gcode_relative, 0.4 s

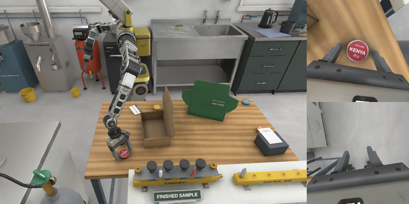R 397 -127 152, 36 0 -93, 0 -100 0, 50. L 139 721 19, -23 28 -93, 77 64 0, 85. Base. Camera 101 1403 883, -15 -78 -61, -98 18 1

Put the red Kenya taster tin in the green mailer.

T2 G91 G1 X0.0 Y0.0 Z0.0 A0.0 B0.0 C0.0 S51.5
